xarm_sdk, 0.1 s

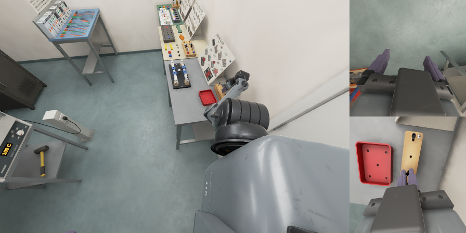R -79 -813 939, 22 -26 -94, -77 -64 0, 9. L 579 275 968, 0 0 -100, 0 -100 0, 94. Base. Head -77 60. Camera 175 -65 1673, 11 -49 -87, -98 -22 0
right.set_servo_cartesian([-79.3, -812.8, 939.3, 179.9, -20.1, -50.1])
right.set_gripper_position(79)
left.set_servo_cartesian([579.3, 274.9, 968.3, -180.0, 0.0, 0.0])
left.set_gripper_position(850)
base.move(0.0, 0.0, 0.0)
head.move(-77.4, 60.2)

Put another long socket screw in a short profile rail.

right.set_servo_cartesian([-79.4, -813.5, 967.5, 179.8, -20.1, -50.1])
right.set_gripper_position(1)
left.set_servo_cartesian([579.2, 275.0, 968.7, -180.0, 0.0, 0.0])
head.move(-77.3, 60.2)
